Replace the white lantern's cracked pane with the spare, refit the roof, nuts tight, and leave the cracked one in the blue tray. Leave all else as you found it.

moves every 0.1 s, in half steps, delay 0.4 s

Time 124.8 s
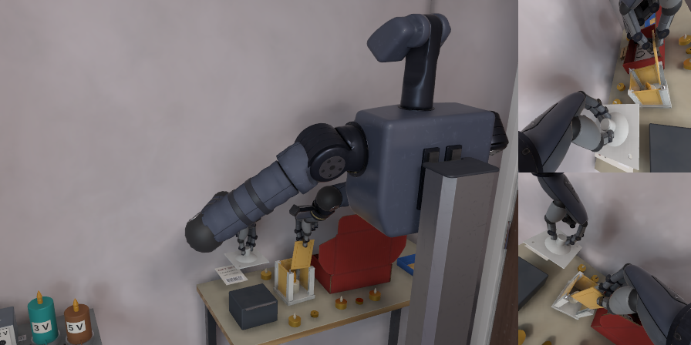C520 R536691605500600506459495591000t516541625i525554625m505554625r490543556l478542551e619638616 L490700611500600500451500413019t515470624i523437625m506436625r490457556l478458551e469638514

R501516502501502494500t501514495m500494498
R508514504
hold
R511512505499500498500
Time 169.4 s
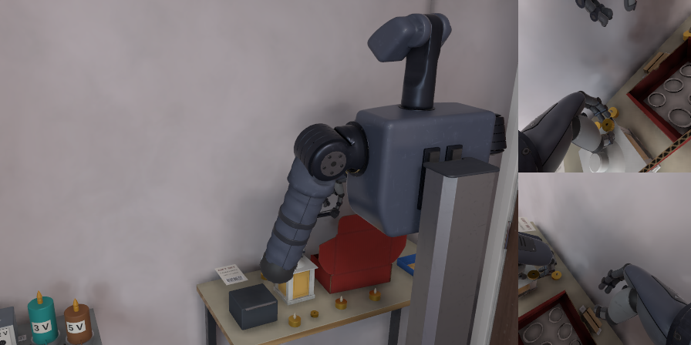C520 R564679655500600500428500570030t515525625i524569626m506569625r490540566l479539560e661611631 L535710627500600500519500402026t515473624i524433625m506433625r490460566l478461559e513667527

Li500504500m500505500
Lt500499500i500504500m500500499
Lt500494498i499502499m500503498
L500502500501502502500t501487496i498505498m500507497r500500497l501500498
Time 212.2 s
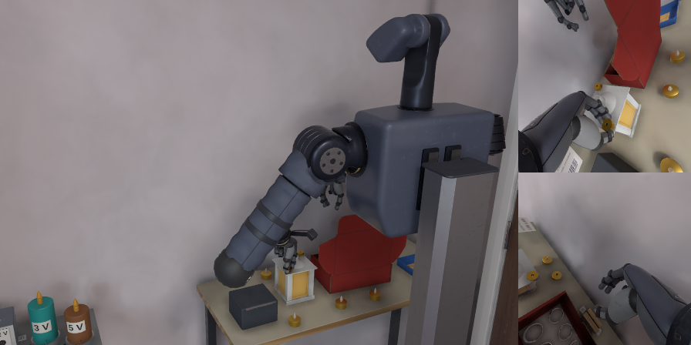C520 R564679654500600500428500570030t515525625i524569626m506569625r490540566l479539560e661611631 L524710599499600500452500412016t515469624i524438626m506439625r490459558l479460553e480650507

L499500498499606498500i497512496r500499499l500499499
L502500499497614499500
L502500499497618499500
L500500500497618499500
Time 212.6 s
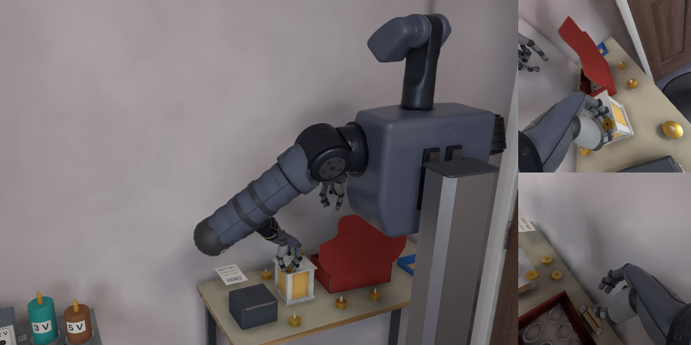C520 R565679654500600500429500570030t515525625i524569626m506569625r490540566l479539560e661611631 L524710600499600500406499465015t515468624i525437626m506439625r490458556l479459552e473642523

L500500500498616501500t501488496i499510497m500504498r499499499e539480601
L499498498500606500500
L497498499500564500500t502487496m500505498
Lt502488496m500505498
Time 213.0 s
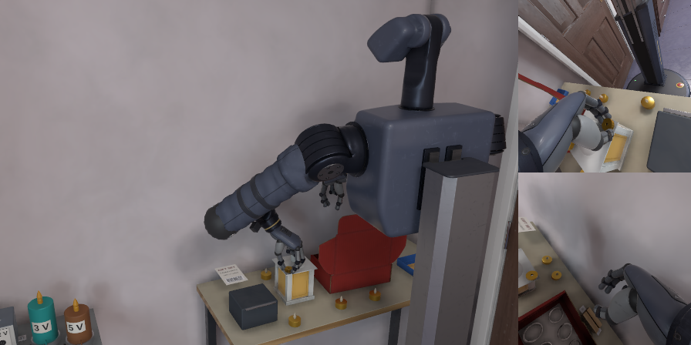C520 R565679655500600500428500570030t515525625i524569626m506569625r490540566l479539560e661611631 L524710600500600500412500548015t515469624i524437626m506439625r490458556l478458551e479642544

hold
L500498500500500500500
Lt501490498i498507498m500503499
L500500500500496500500t500497500i500502500m500501500
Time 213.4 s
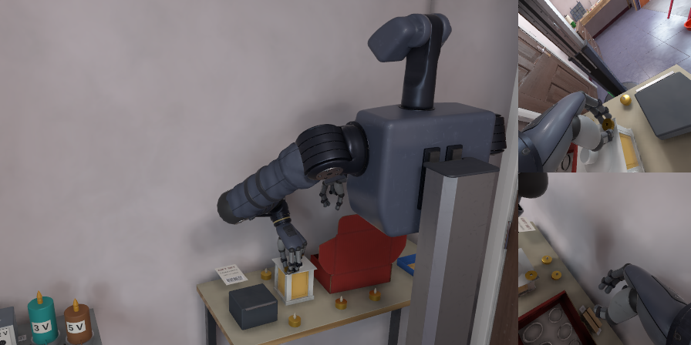C520 R565679655500600500428500570030t515525625i524569626m506569625r490540566l478539560e661611631 L524710600500600500446500584016t515469624i524437626m506439625r490457555l478458551e484639555

L500498500500482500500t500501500i500499500m500499500
L500492500500442500500t500502500i500498500m500498500
L501488497500402500500t500503500i500497500m500497500e457504428
L498488497500384500500t500503500i500497500m500497500
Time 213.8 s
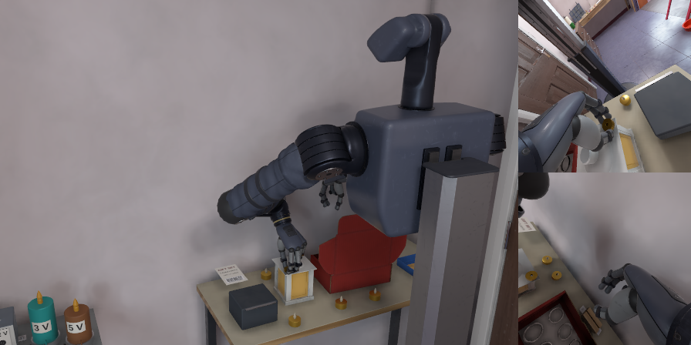C520 R565679654500600500428500570030t515525625i524569626m506569625r490540566l479539560e661611631 L524710600500600500445500584017t514470624i524437626m506438625r490457555l478458551e484639555

L498490497500382500500
L499494496500382500500t501501500i500498500m500498500r500501502l500501501
L501498497503384501500m500498500r500502506l501502506
L503498501502390499500r500501504l500501504e496516400
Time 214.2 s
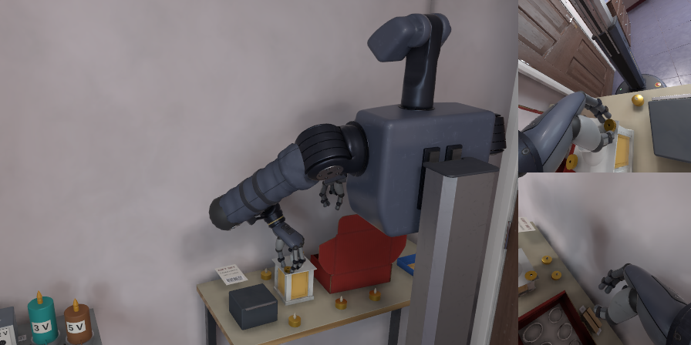C520 R565679655500600500428500570030t515525625i524569626m506569625r490540566l478539560e661610631 L524708600499600500407500537024t514473624i524434626m506435625r490457555l478458551e477640542

L503498501502398499500i499500499m500499500r500501507l500501503e528542402
L502500499503400501500l501502503e544550411
L502500499503400501500r500501505l501501503
L503500501503400501500e580562432
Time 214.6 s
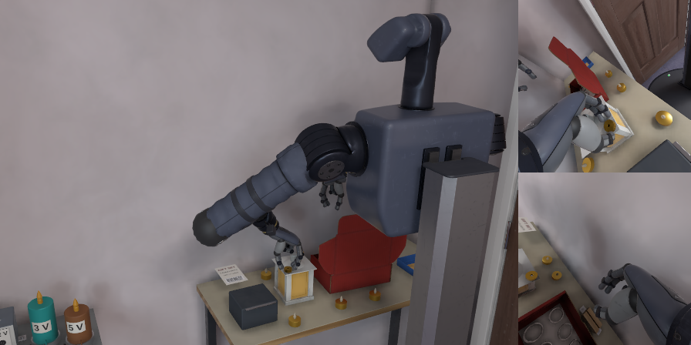C520 R565679654500600500428500570030t515525625i524569626m506569625r490540566l479539560e661611631 L524707599500600499411499455027t515474624i524432626m506433625r490459560l478460555e472641521

L501504502501394502500l500500501
L500508500501388502500l500500502
L500512500501384502500
L501514497499396503500
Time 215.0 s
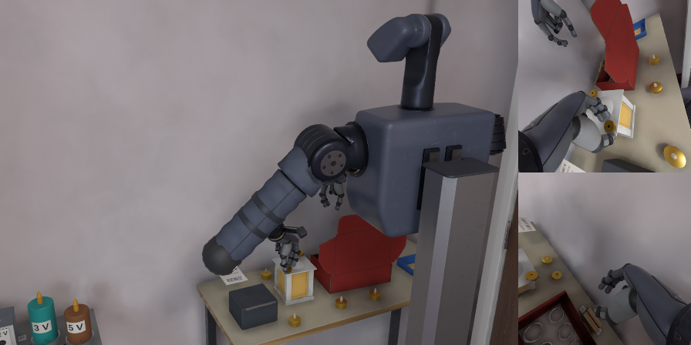C520 R564679654500600500428500570030t515525625i524569626m506569625r490540566l479539560e661611631 L524707599501600500464500407027t515474624i523432625m506433625r490460566l479461558e484653504

L501508497499438503500
L500502500499478503500
hold
L499502498
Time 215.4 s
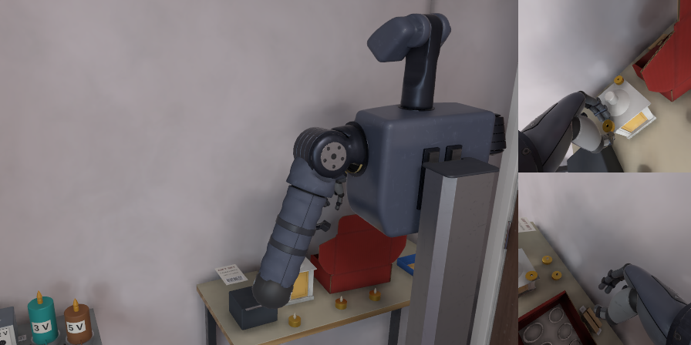C520 R565679654500600500428500570030t515525625i524569626m506569625r490540566l478539560e661611631 L524710599501600500543500410027t515474624i523432625m506433625r490460566l478461560e517668498

Lt500495500i500504500m500504500
L502500499
L498500501i500504500m500504500
Lt500499500i500504500m500504500
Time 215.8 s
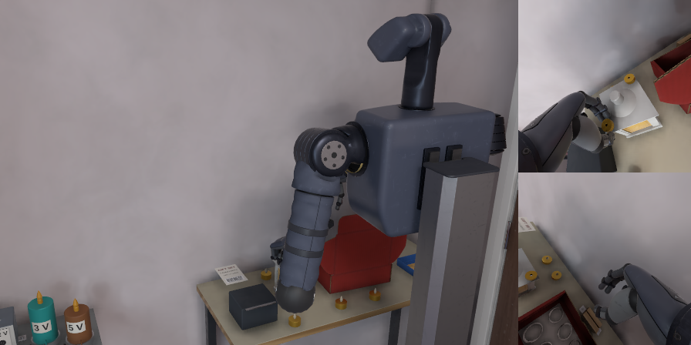C520 R564679654500600500428500570030t515525625i524569626m506569625r490540566l479539560e661611631 L523710599500600500551500414027t515474624i523432625m506433625r490460566l478461560e521669499

L498500501500502500500t500495499i500501500m500501500l501500499
Lt501488497i499503499m500503498r500500497l501499498
L500500500500504500500t502482494i499506498m500506497l501500497
L500500500500508500500t502481494i499507498m500507497r500500497l501500497
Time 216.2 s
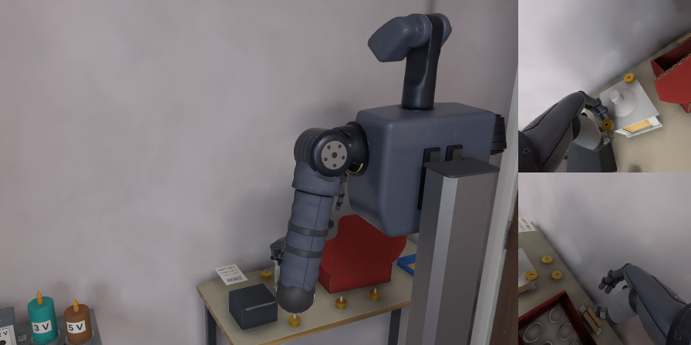C520 R565679654500600500428500570030t515525625i524569626m506569625r490540566l479539560e661611631 L524710599500600500551500414019t515471625i524436625m506437625r490460566l478461560e521669499

L498500501500526500500i499508497r500500497l501500497
L499500503500566500500r500500497
L499500503500600500500r500500497l500500498e344444508
L501500502499612498500t502482494i499507498r500499497l500500498
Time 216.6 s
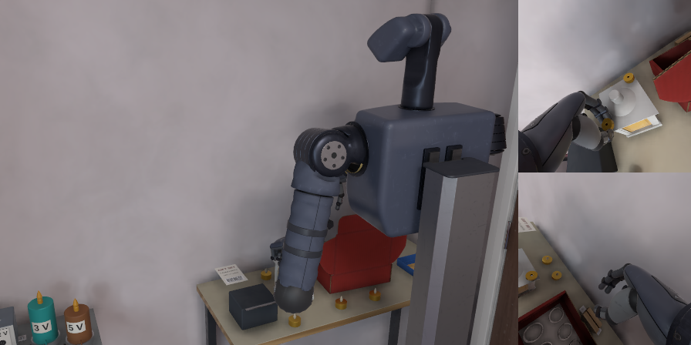C520 R565679654500600500428500570030t515525625i524569626m506569625r490540566l479539560e661611631 L524710599500600500548500412016t515469624i523436625m506438624r490460563l479461557e520668498

L500500500499610498500
L500500500501604497500r500499497l500499498
L500500500501598497500e422436567
L500498500499598498500
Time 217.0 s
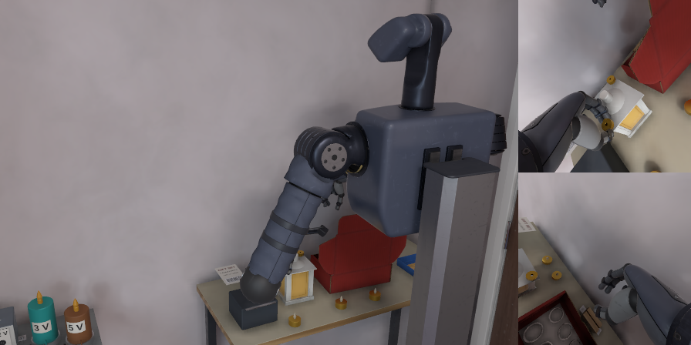C520 R564678654500600500428500570030t515525625i524569626m506569625r490540566l479539560e661611631 L523710599499600499486499401016t515469624i523437625m506438624r490460560l479461554e492658501

L500500500499598498500t501483494r500499499l500499499
L500500500498600497500
L503500501498608497500
L503500501499614498500i499509497r500498499l500499499
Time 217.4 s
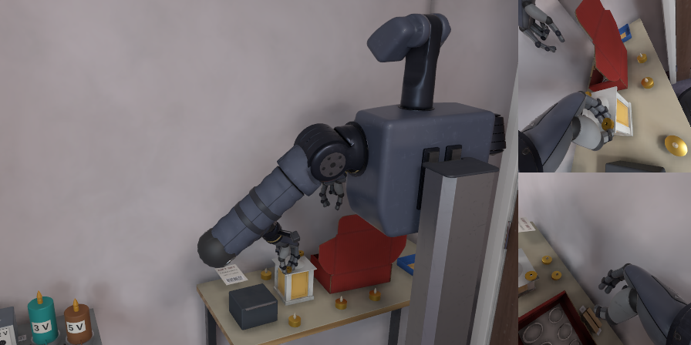C520 R565679654500600500429500570030t515525625i524569626m506569625r490540566l479539560e661611631 L523710599498600500422499437016t516468624i523436625m506438624r490459557l478460552e474644515

L502500499500616500500
L502500499498618501500
L502498499498618501500e537476603
L502498499498598501500
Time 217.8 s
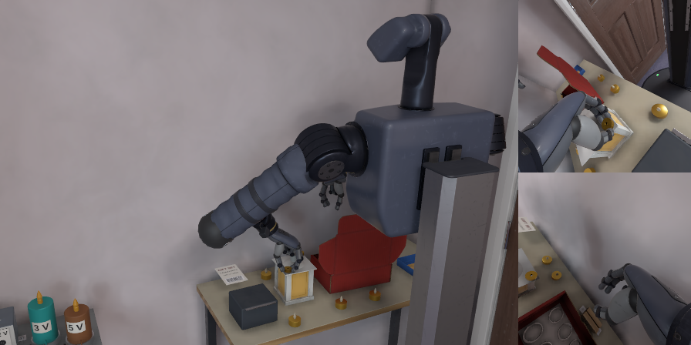C520 R564679655500600500428500570030t515525625i524569626m506569625r490540566l479539560e661611631 L523710600500600500401500511016t516468624i523436625m506438624r490458556l478459551e476643534

L500498500498554501500
hold
hold
hold
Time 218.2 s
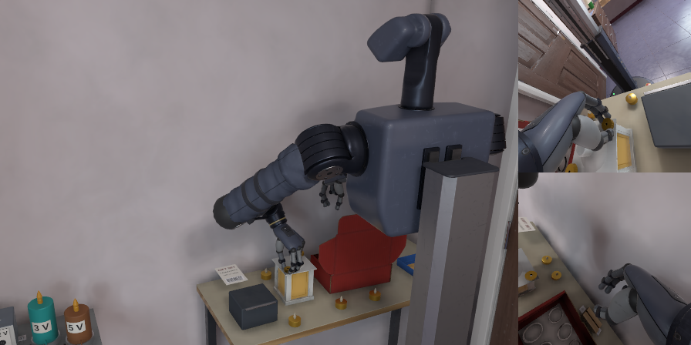C520 R565679655500600500428500570030t515525625i524569626m506569625r490540566l479539560e661610631 L524710600500600500440500580016t515468624i524436625m506438624r490457556l478458550e483639554

L499498498500496500500t500490497i499505499m500504499
L499498498500484500500t500498500i500501500m500501500
L499492498500446500500t500501500i500499500m500499500
L499488498502406499500t501502500i500498500m500498500
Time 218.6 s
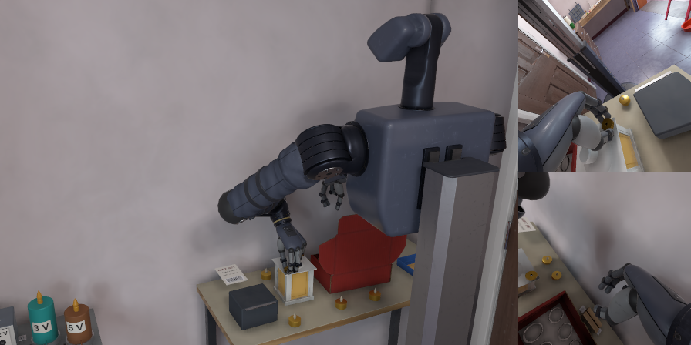C520 R564679654500600500428500570030t515525625i524569626m506569625r490540566l479539560e661610631 L524710600500600500446500584016t515468624i524436625m506438624r490457556l478458550e485639555

L498486497502386499500t501502500i500497500e449504406
L498488497500382500500
L499494498500380500500t500501500i500501500m500499500
L502498499503382501500t500502500i500501500m500498500r500502504l501501503
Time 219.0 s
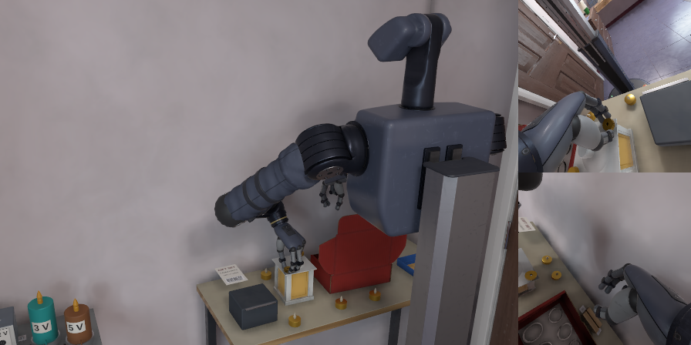C520 R565679655500600500428500570030t515525625i524569626m506569625r490540566l479539560e661610631 L524709600500600500419500558021t515471624i524434625m507436625r490457556l478458550e480640547

L503498501503386501500m500498500l500501503e488508400
L504498499503390498500i500499500m500498500r500503504l501502506e526542398
L503498498502394499500t500501500r500501505l500501503e559564398
L502500499503396501500l500500503
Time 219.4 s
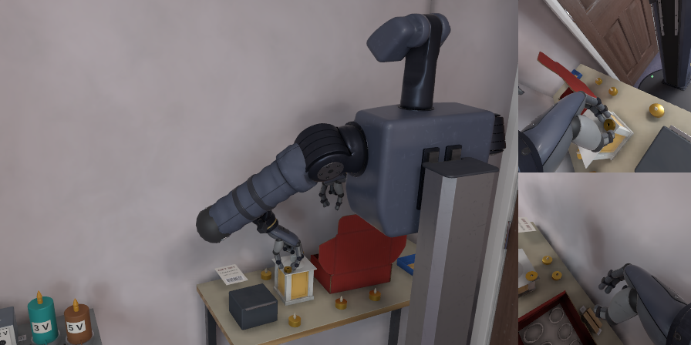C520 R564679654500600500428500570030t515525625i524569626m506569625r490540566l479539560e661611631 L523708599499600499403499475023t515472624i524434625m507434625r490457557l478458551e472640526

L501500502503394501500r500499503l500500502e598570430
L501504502501390502500r500500502
L501508502501386502500r500500502l500500502
L501512502502384503500
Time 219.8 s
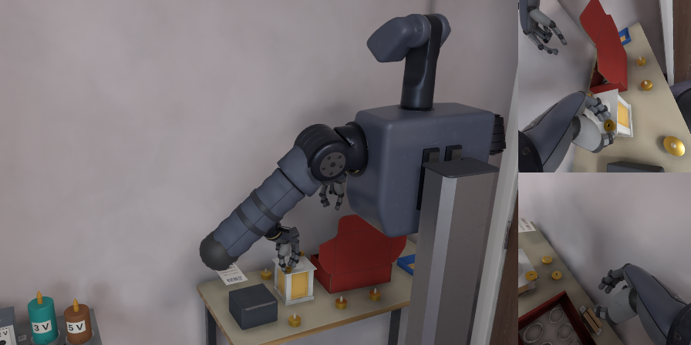C520 R564678654500600500428500570030t515525625i524569626m506569625r490540566l479539560e661610631 L523708599500600499450499413026t515473624i524433625m507432625r490460563l478460556e481651506

L502512499499404503500l501500501
L501506497499448503500l501501501
hold
L497502499
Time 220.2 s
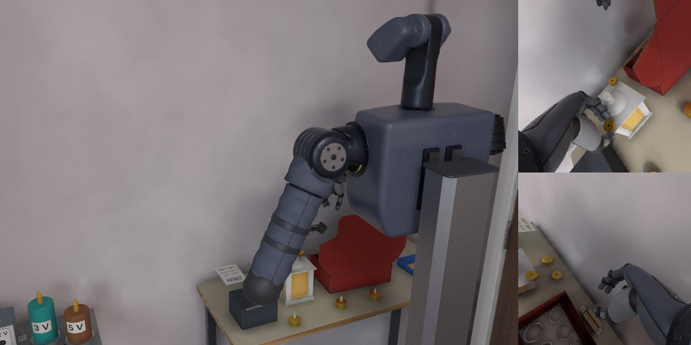C520 R564679654500600500428500570030t515525625i524569626m506569625r490540566l478539560e661611631 L523709599501600500530500405026t515474624i524433625m507432625r490460565l478460559e513667497

hold
hold
Lt500498500i500502500m500503500
L504498502t500496500i500504500m500505500
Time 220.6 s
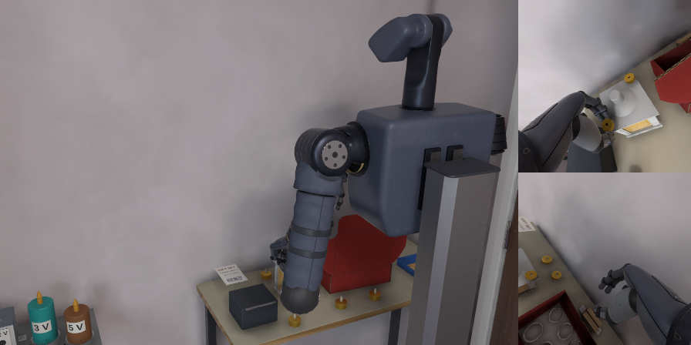C520 R565679655500600500428500570030t515525625i524569626m506569625r490540566l479539560e661611631 L523710599500600500551500414026t515474624i524433625m507432625r490460566l479461560e524669498

Lm500505500
Lt500496500i500504500m500504500
L499500498t500498500i499500500m500501500
L499500498500502500500t500493498i499502499m500503498r500500499l500500499
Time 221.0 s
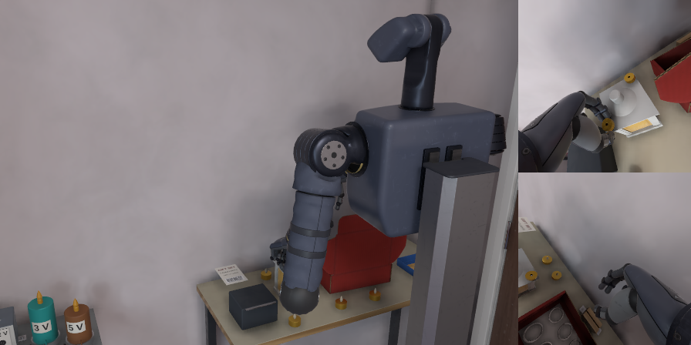C520 R565679654500600500428500570030t515525625i524569626m506569625r490540566l479539560e661611631 L524710599500600500551500414022t515472624i524435625m507435625r490460566l479461560e524669498

L500500500500508500500t501488496i499505498m499505497r500500497l500500497
L500500500500520500500t501486496i500506498m499506497l501500497
L500500500500558500500i500507498m500507498r500500497
L500500500500594500500t500487496r500500497l501499498
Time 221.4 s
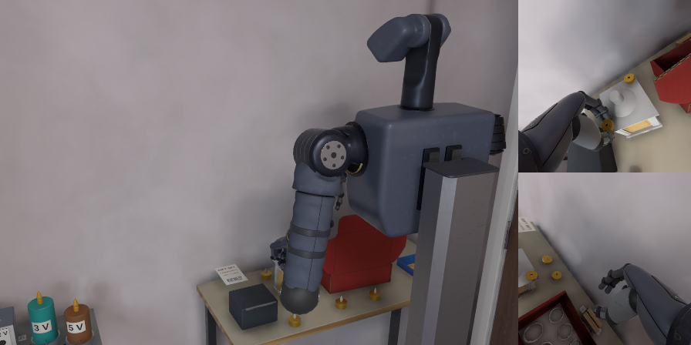C520 R565679654500600500428500570030t515525625i524569626m506569625r490540566l479539560e661611631 L524710599500600500550500413019t515470624i523436625m507437625r490460566l479461559e524669498

L500498500499610498500t500486496m500508498l500500498
L501500502499612498500t501483494i498507498m500509496r499500497l500500498
L501500502501608497500l500500498
L500498500501602497500t501482494r500499497l500499498
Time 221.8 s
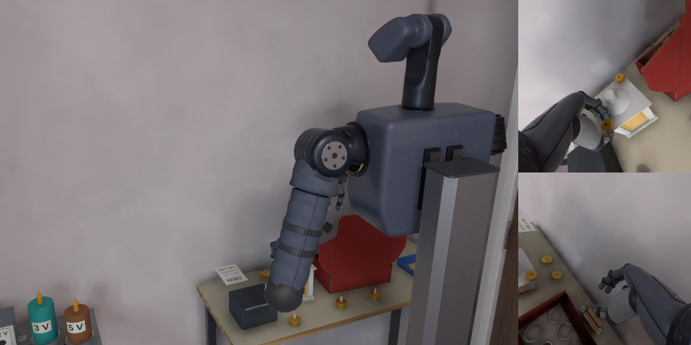C520 R565679654500600500428500570030t515525625i524569626m506569625r490540566l479539560e661611631 L524710599499600500512500401016t516469624i524438624m506437625r491460562l479461556e506664497

L500498500499600498500m500508497l500499498e443452574
L501500502499600498500
L501500502498604497500t500483494i499508498r499499499l500499498
L501498502498612497500
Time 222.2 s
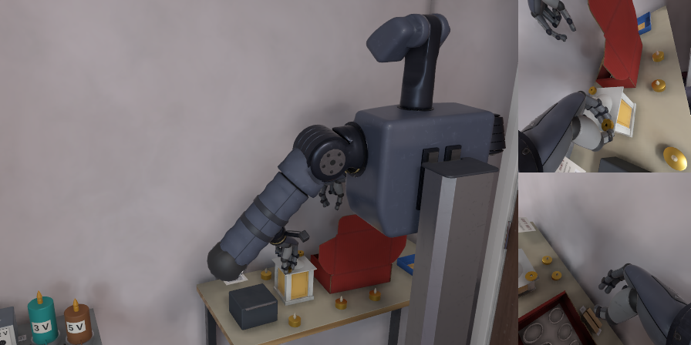C520 R564679654500600500428500570030t515525625i524569626m506569625r490540566l479539560e661611631 L524710599499600500437499423016t516469624i523438625m506438625r490460559l479460553e478648510

L501500502499616498500
L503500501499618498500t499483494r500499499
L503498501500618500500
L504498502498618501500
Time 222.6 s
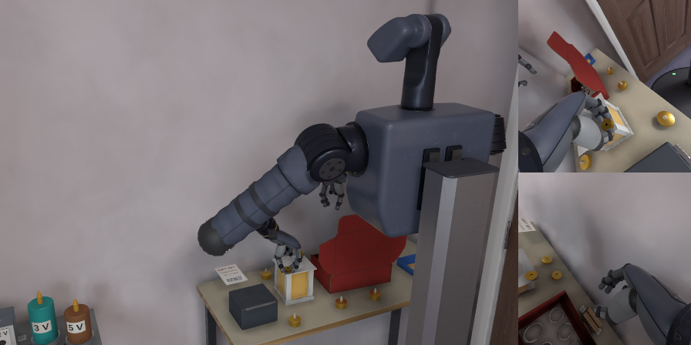C520 R565679654500600500428500570030t515525625i524569626m506569625r490540566l479539560e661611631 L523710599499600500401499489016t516468624i524438625m506438625r490458557l478459551e476644528

L504498502498600501500
L503498501498554501500
L503498501498518501500
Lt499485496i498507498m500508497r500499499
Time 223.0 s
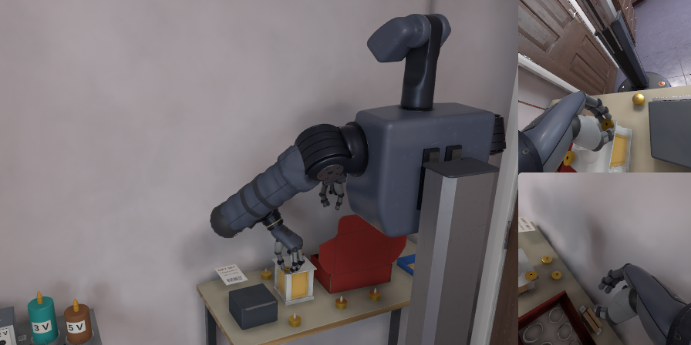C520 R564679655500600500428500570030t515525625i524569626m506569625r490540566l479539560e661611631 L523710599500600501427500569016t516468624i524438625m506438625r490458556l478459551e483642548

hold
L503498501500498500500t499491497i499504498m500505498
L503498501500494500500t500498499i500501500m500501500r500501500
L502496499500474500500t500501500i500499500m500499500
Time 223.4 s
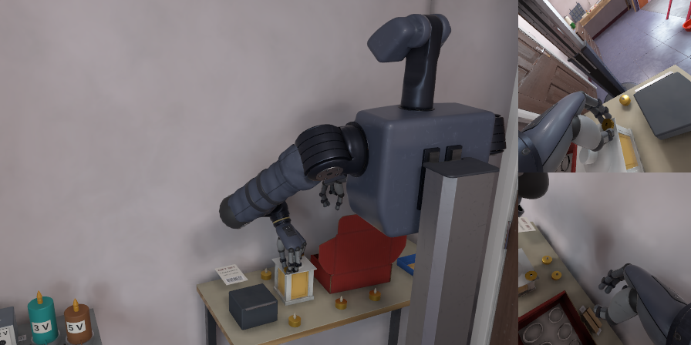C520 R564679654500600500428500570030t515525625i524569626m506569625r490540566l479539560e661611631 L524710600500600500446500584016t516469624i524438625m506438625r490457556l478459551e486641554

L500492500501434502500t500502500i500498500m500498500
L499488498501398502500t500503500i500497500m500497500
L498488497500384500500m500497500
L498492497500382500500t500501500r500500501e462504396
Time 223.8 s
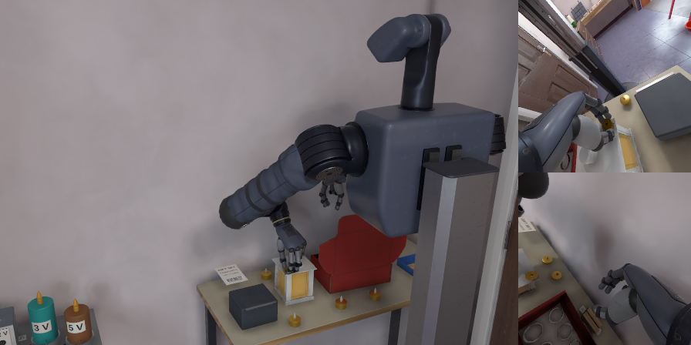C520 R565679655500600500428500570030t515525625i524569626m506569625r490540566l479539560e661611631 L524710599500600499439501579019t516470624i524436625m507436626r490458556l478459551e485642552

L498496497500382500500t500501500m500498500r500500503l500501503e468498394
L499498498503382501500t499501500r500501503l501503504
L502500499503386501500i500499500r500502506l501502505e503518397
L502500499502388499500r500500504e542548397
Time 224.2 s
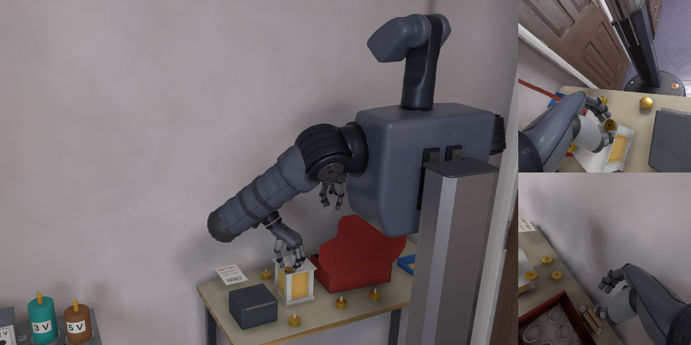C520 R564679654500600500428500570030t515525625i524569626m506569625r490540566l479539560e661611631 L524708599499600499401499511024t516473624i524433625m507434625r490458556l478459551e477644533

L502500499502390499500r500500503l500501503e568560407
L502502499501392502500r500500502l500500502
L500504500501390502500r500500502l500500502e618570436
L500506500502388503500r500500502
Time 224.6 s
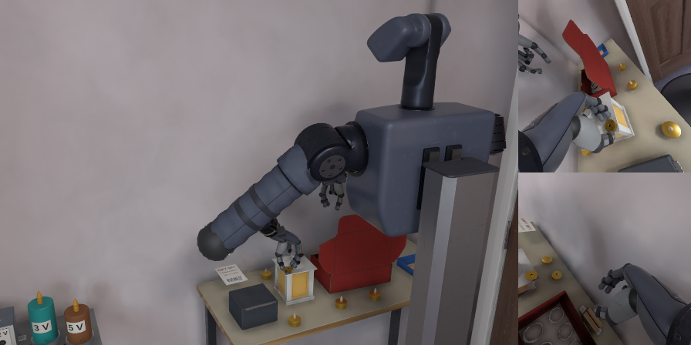C520 R565679654500600500428500570030t515525625i524569626m506569625r490540566l479539560e661611631 L524707599500600499426499433026t515473624i524432625m507432626r490459562l479461556e478648512

L500512500499384503500r500500502l500500501
L501516497499386503500l500500501e660548502
L501512497498424504500e592522511
Le532506508
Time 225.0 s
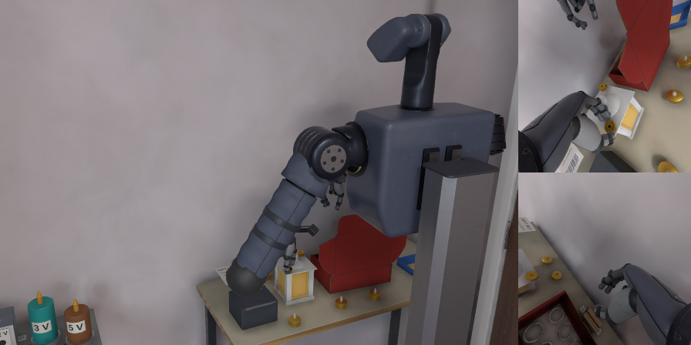C520 R564679654500600500428500570030t515525625i524569626m506569625r490540566l479539560e661611631 L524708599501600500498500400026t515473624i524432625m507432626r490459564l479461558e502663498

L497502499499494503500
L499502498
hold
Lt500498501i499503500m500504500
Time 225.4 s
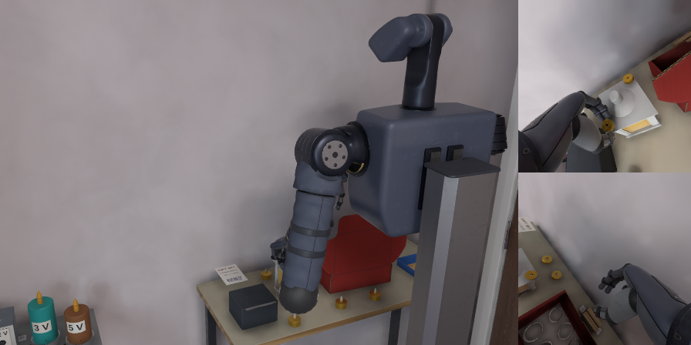C520 R565679655500600500428500570030t515525625i524569626m506569625r490540566l478539560e661610631 L524710599500600500551500414026t515474624i524432625m507432626r490459566l478461559e523669498

Lt500496501i499505500m500506500
L502500499t500496500i500505500
L499500498500502500500t500498500i500501500m500501500
Lt500492498i500503499m500504498r500500499l501499499
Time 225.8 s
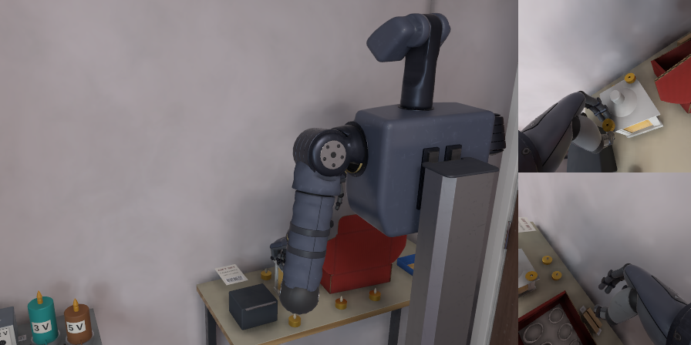C520 R565679654500600500428500570030t515525625i524569626m506569625r490540566l479539560e661611631 L524710599500600500551500414025t515473624i524433625m507433626r490459566l478461559e524669498

L499500498500508500500t501485496i499506498m499507497r500500497l501499498
L502500499500518500500t501486495l501499497
L500500500500552500500t501486496i499507498m500508497r500500497
L501500502499588498500t500487496r500500497l500500498
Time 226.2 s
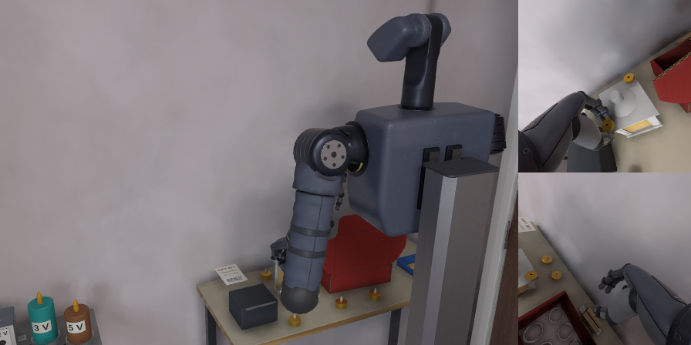C520 R564679654500600500428500570030t515525625i524569626m506569625r490540566l479539560e661611631 L524710599500600500551500414019t515471625i524436625m507437626r490459566l479461559e524669498

L501500502499608498500t501485496i499508498m500509497l500500498
L500500500501612497500t501483494r500500497l500500498
L500500500501606497500t502480493i498509497m499510496l500499498
L500500500499600498500r500499497l500499498
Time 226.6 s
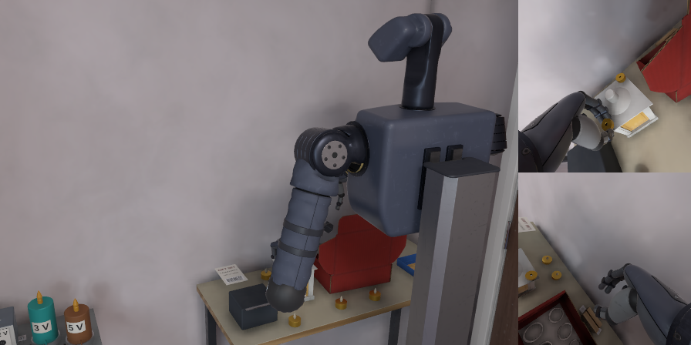C520 R565679654500600500428500570030t515525625i524569626m506569625r490540566l478539560e661610631 L524710599499600499515500401016t515469624i524438625m506437625r490459562l479460556e507665497

L500498500499598498500m500509496l500499498
L498500501499596498500t501481494r499499498l500499498
L498500501499598498500
L500500500499606498500
